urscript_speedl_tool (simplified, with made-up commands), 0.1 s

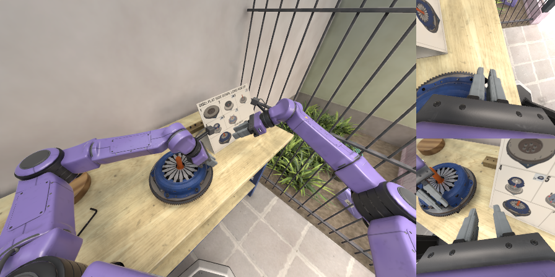R 126 399 468, -74 64 19, 24 0 97, 32. L 18 457 353, 54 82 20, 35 0 -94, 11. Base. Camera 1427, 0 68 73, 100 0 0

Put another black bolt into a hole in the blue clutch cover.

right: speedl(in_tool([0.000, 0.000, 0.000, 0.00, 0.00, 0.00]), a=5)
right: rq_move(167)
left: speedl(in_tool([-0.001, 0.001, 0.003, 0.00, -0.01, 0.03]), a=5)
left: rq_move(255)
set_base([0.000, 0.000, 0.00])
